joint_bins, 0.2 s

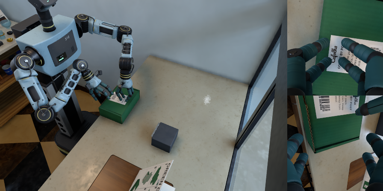R joints 40 27 -56 135 25 -113 68, 409 -70 147, 51 2 -86, 86 2 51, 98, tips 19 -58 131, 19 57 131, -19 57 132, -19 -57 131. L joints 76 25 -82 89 81 -74 73, 507 3 108, 8 -30 -95, -98 -19 -2, 17, tips 19 17 131, 19 -16 131, -19 -13 131, -19 14 131. Torso joints 746. Base. Camera 985 -688 1024, -31 61 -73, 89 46 0

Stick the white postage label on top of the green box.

128 160 145 140 153 141 124 227 128 128 128 128 128 128 128 128 128 128 128 128 136 115 120 117 129 108 119 47 128 128 128 128 129 127 128 128 128 128 128 128 128 128 128 128
